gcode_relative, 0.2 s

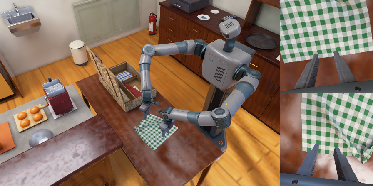R 652 -166 57, -1 1 -100, 94 35 -1, 40. L 637 55 57, 0 -1 -100, -99 -16 1, 40. Base. Camera 1287 671 1403, -39 -58 -71, -82 57 -1

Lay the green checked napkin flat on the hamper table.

T1 G91 G1 X0.7 Y-0.7 Z-19.7 A-0.2 B-0.1 C0.8 S39.9
T2 G91 G1 X1.1 Y-3.2 Z-19.4 A0.3 B0.0 C0.0 S39.5
